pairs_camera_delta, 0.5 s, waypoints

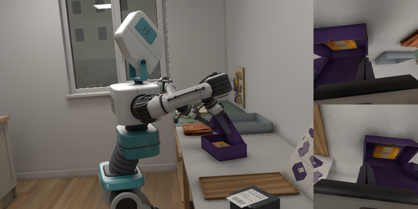R 361 136 1485, 55 80 25, -18 -18 97, 2. L 311 120 1688, 82 50 29, -27 -12 96, 2. Base. Camera 559, -7 -98 -17

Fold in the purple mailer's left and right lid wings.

R: position x=-1 y=+2 z=+0 rotation rx=+0.1 ry=-0.2 rz=-0.7 grip=+28 | L: position x=-1 y=+2 z=+0 rotation rx=+0.1 ry=+0.0 rz=-0.3 grip=-1 | base forward=+0 left=+0 turn_left=+0.0
